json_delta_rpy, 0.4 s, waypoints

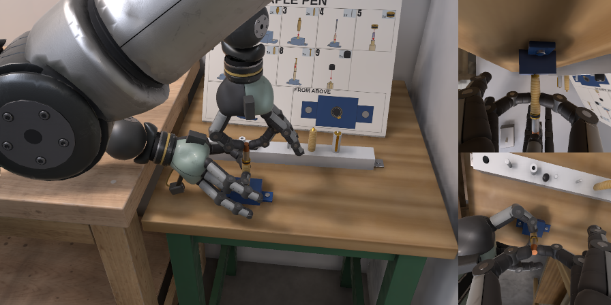R 341 -435 935, 1 -2 -100, 6 -100 2, 5, tips 0 -13 128, 23 89 140, 0 10 131, -23 88 140. L 340 -440 881, -6 -93 -37, 99 -10 9, 7, tips 0 14 129, 23 -77 145, 0 -11 130, -23 -77 145. Base. Camera -276 -383 1405, 79 -3 -61, -6 -100 -4

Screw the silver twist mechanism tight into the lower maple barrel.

{"right": {"position": {"x": 0.4, "y": 0.2, "z": -0.2}, "rotation": {"roll": 0.1, "pitch": -0.4, "yaw": -27.8}, "grip": 0.00, "thumb": {"thumb_x": 0.0, "thumb_y": 17.4, "thumb_z": -12.2}, "index": {"index_x": 0.0, "index_y": -2.9, "index_z": 2.0}, "middle": {"middle_x": 0.0, "middle_y": -27.7, "middle_z": -21.7}, "ring": {"ring_x": 0.0, "ring_y": -8.6, "ring_z": 4.9}}, "left": {"position": {"x": 0.6, "y": 0.8, "z": 0.0}, "rotation": {"roll": -0.1, "pitch": -0.3, "yaw": 0.2}, "grip": 0.00, "thumb": {"thumb_x": 0.0, "thumb_y": -15.6, "thumb_z": -8.9}, "index": {"index_x": 0.0, "index_y": -0.1, "index_z": -0.1}, "middle": {"middle_x": 0.0, "middle_y": 29.0, "middle_z": -25.1}, "ring": {"ring_x": 0.0, "ring_y": -0.1, "ring_z": -0.1}}, "base": {"forward": 0.2, "left": 0.4, "turn_left": 0.0}}
